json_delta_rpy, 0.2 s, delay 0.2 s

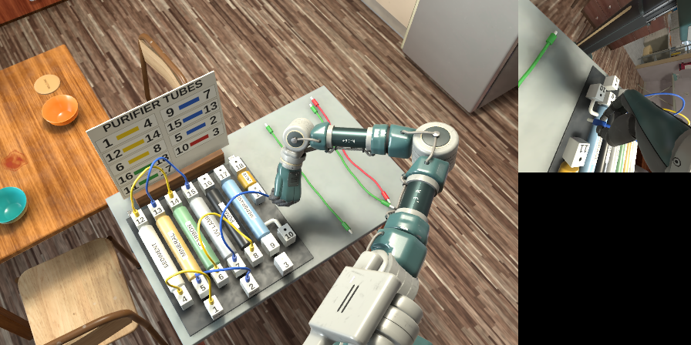R 389 -357 909, 43 13 -89, -66 72 -22, 1, tips 15 35 124, 16 57 125, 7 45 63, -10 43 56, -22 42 51. Base. Camera 132 190 2092, 25 -43 -87, -87 -49 -1

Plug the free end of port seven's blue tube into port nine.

{"arm": {"position": {"x": -10.8, "y": 22.3, "z": 6.7}, "rotation": {"roll": 6.0, "pitch": -4.1, "yaw": -3.0}, "grip": 0.00}}
